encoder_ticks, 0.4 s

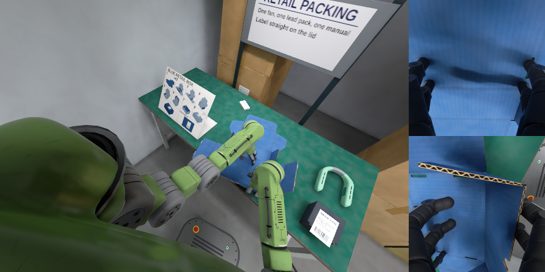R joints -22 -29 48 87 34 -116 -119, 421 -84 50, 21 0 -98, -98 2 -21, 62, tips 19 -38 139, 18 40 142, -18 41 142, -18 -40 141. L joints -20 19 30 42 35 -109 -35, 558 19 14, 2 0 -100, 1 100 0, 126, tips 18 73 147, 18 -74 146, -18 -74 146, -18 74 147. Torso joints 754. Base. Camera 92 30 792, 52 26 -81, 44 -90 0
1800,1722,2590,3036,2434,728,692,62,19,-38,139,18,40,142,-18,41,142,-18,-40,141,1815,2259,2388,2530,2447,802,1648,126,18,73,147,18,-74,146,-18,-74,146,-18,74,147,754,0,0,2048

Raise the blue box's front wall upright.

1852,1854,2613,2843,2567,592,729,79,19,-46,147,18,49,151,-18,49,151,-18,-46,147,1820,2262,2371,2523,2442,820,1630,117,18,72,147,18,-67,149,-18,-70,148,-18,69,148,754,0,0,2048
